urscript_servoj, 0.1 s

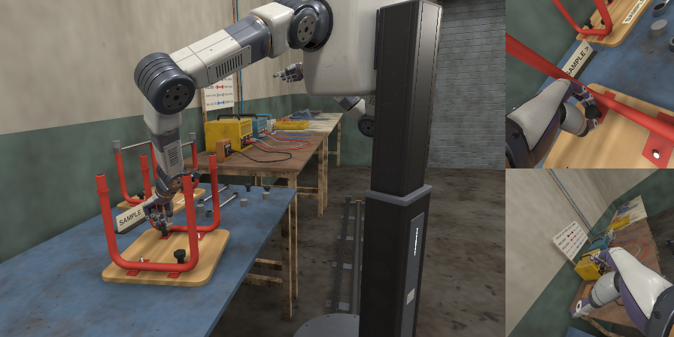R joints 14 23 -10 135 -10 -69 106, 570 -231 1260, 85 46 -25, 50 -86 11, 96, tips 15 -12 123, 21 106 124, 4 106 125, -13 107 122, -28 104 102. L joints 25 67 -77 86 1 -23 91, 434 451 780, 0 1 -100, -99 -13 0, 24, tips 16 -27 124, 23 -65 125, 6 -66 125, -10 -40 58, -21 -40 53. Torso joints 851. Base. Camera -479 818 1201, 75 -62 -25, -65 -76 -4
servoj([0.2441, 0.4042, -0.1726, 2.3611, -0.1661, -1.2059, 1.8544]) # right
rq_move(0) # right
set_thumb([0.015, -0.012, 0.123]) # right
set_index([0.021, 0.106, 0.124]) # right
set_middle([0.004, 0.106, 0.125]) # right
set_ring([-0.013, 0.107, 0.122]) # right
set_little([-0.028, 0.104, 0.102]) # right
servoj([0.4425, 1.1781, -1.3492, 1.5058, 0.0093, -0.4055, 1.5814]) # left
rq_move(191) # left
set_thumb([0.016, -0.027, 0.124]) # left
set_index([0.023, -0.065, 0.125]) # left
set_middle([0.006, -0.066, 0.125]) # left
set_ring([-0.010, -0.040, 0.058]) # left
set_little([-0.021, -0.040, 0.053]) # left
set_torso([0.851])
set_base([0.000, 0.000, 0.0000])

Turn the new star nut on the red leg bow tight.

servoj([0.2447, 0.4042, -0.1721, 2.3602, -0.1655, -1.2058, 1.8543]) # right
servoj([0.5127, 1.1949, -1.4352, 1.4282, -0.0029, -0.1485, 1.4190]) # left
rq_move(229) # left
set_thumb([0.015, -0.044, 0.119]) # left
set_index([0.023, -0.058, 0.123]) # left
set_middle([0.006, -0.058, 0.122]) # left
set_ring([-0.010, -0.041, 0.057]) # left
set_little([-0.021, -0.041, 0.052]) # left
set_base([0.000, 0.000, 0.0002])
